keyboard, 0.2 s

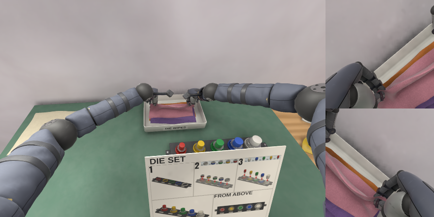R 150 583 554, -7 100 5, -22 -6 97, 0, tips 17 46 122, 21 58 126, 4 54 125, -13 49 122, -28 51 109. L -40 574 548, 6 100 6, -6 6 -100, 0, tips 13 -45 122, 19 -56 125, 4 -55 125, -13 -49 122, -28 -52 110. Base. Head 0 48. Camera 662, 0 74 67, 100 0 0

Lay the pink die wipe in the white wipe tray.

R> f6 w5 i1 L> a1 f6 w8 i1
